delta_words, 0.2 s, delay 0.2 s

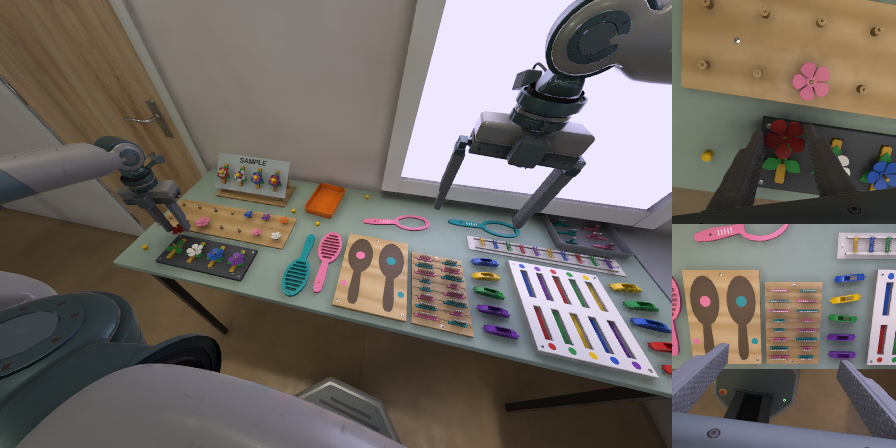R 269 296 306, 0 100 0, 93 0 -36, 128. L -507 535 477, 0 100 0, 100 0 7, 45. Base. Camera 592, 0 74 68, 100 0 0

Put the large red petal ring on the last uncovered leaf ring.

R right 0 L left 8 up 1 near 21 ccw 1 close 3 B500500500
